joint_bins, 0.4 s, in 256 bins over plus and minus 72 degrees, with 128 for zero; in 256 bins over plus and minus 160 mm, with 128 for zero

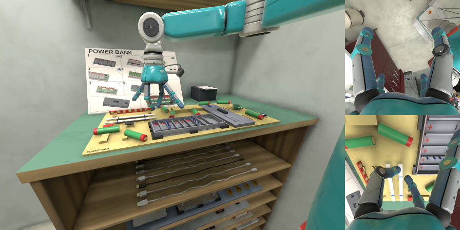R joints 85 66 -78 102 95 -82 -58, 481 -278 60, 0 1 -100, -36 93 0, 15, tips 0 -14 124, 96 0 109, 0 14 123, -96 0 109. L joints 141 72 -94 84 -48 115 -45, 387 290 431, 0 0 -100, 0 -100 0, 126, tips 0 73 123, 73 0 123, 0 -73 123, -73 0 123. Torso joints 344. Base. Head -41 21. Camera 148 -62 174, 70 -62 -35, -66 -75 0

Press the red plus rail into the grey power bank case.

130 105 129 83 128 124 54 30 128 128 128 128 128 128 128 128 128 128 128 128 128 128 128 128 128 128 128 255 128 128 128 128 128 128 128 128 128 128 128 128 129 128 128 128 128 128
